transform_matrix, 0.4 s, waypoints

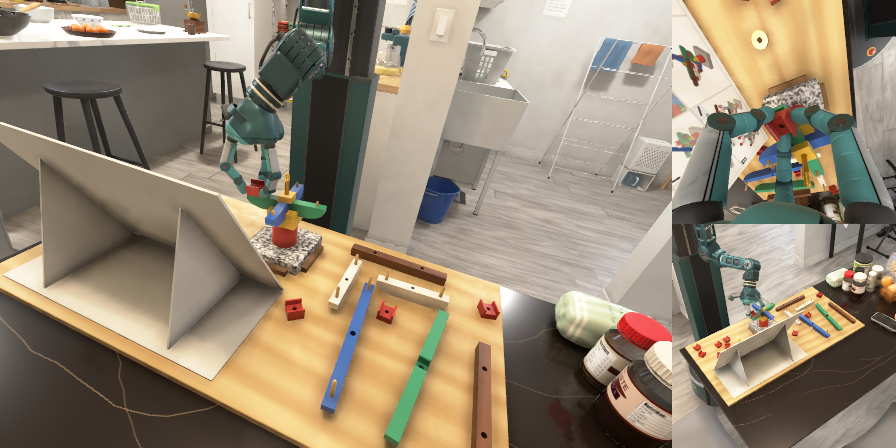R 383 23 146, 4 2 -100, -58 81 -1, 26, tips 0 -22 152, 16 9 151, -20 12 151. Base. Camera 888 321 444, -82 -21 -54, -32 94 12
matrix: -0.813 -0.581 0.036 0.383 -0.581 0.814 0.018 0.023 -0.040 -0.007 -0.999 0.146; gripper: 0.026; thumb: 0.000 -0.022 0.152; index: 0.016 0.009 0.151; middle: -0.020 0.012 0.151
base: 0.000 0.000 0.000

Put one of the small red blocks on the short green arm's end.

matrix: -0.886 -0.463 0.038 0.373 -0.463 0.886 0.009 0.024 -0.038 -0.010 -0.999 0.146; gripper: 0.011; thumb: -0.001 -0.012 0.148; index: 0.015 0.007 0.150; middle: -0.011 0.001 0.146
